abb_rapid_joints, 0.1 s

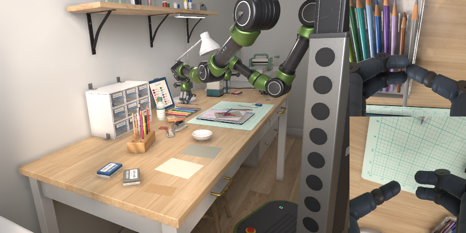R joints -6 19 102 -30 -92 -138, 602 -221 817, 0 0 -100, -71 71 0, 17, tips 0 -18 130, 12 17 131, -12 17 131. L joints -14 47 47 34 -73 119, 731 -3 774, 0 0 -100, 32 -95 0, 0, tips 0 8 129, 12 -7 130, -12 -7 130. Torso joints 500. Base. Camera -530 1089 1188, 75 -59 -28, -63 -77 -6
T_ROB_R: MoveAbsJ [-6.3,19.0,101.8,-30.3,-92.4,-137.9], vmax, fine, tool0;
T_ROB_R: g_MoveTo 17.3;
T_ROB_R: Set_thumb [0.0,-17.5,129.7];
T_ROB_R: Set_index [11.5,16.8,130.9];
T_ROB_R: Set_middle [-11.5,16.9,131.0];
T_ROB_L: MoveAbsJ [-14.1,47.2,46.5,34.4,-72.6,118.7], vmax, fine, tool0;
T_ROB_L: g_MoveTo 0.0;
T_ROB_L: Set_thumb [0.0,7.7,128.7];
T_ROB_L: Set_index [11.5,-7.5,130.3];
T_ROB_L: Set_middle [-11.5,-7.5,130.3];
Set_torso [499.5];
Set_base [0.0,0.0,0.0];

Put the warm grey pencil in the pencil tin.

T_ROB_R: MoveAbsJ [-6.3,19.1,101.8,-30.3,-92.4,-137.9], vmax, fine, tool0;
T_ROB_R: g_MoveTo 17.1;
T_ROB_R: Set_thumb [0.0,-17.6,129.7];
T_ROB_R: Set_index [11.5,17.0,130.8];
T_ROB_R: Set_middle [-11.5,17.0,130.9];
T_ROB_L: MoveAbsJ [-14.0,47.2,46.3,34.6,-72.3,118.4], vmax, fine, tool0;
T_ROB_L: Set_thumb [0.0,-3.4,121.6];
T_ROB_L: Set_index [11.5,5.3,121.4];
T_ROB_L: Set_middle [-11.5,5.3,121.4];
Set_base [0.0,0.1,0.0];
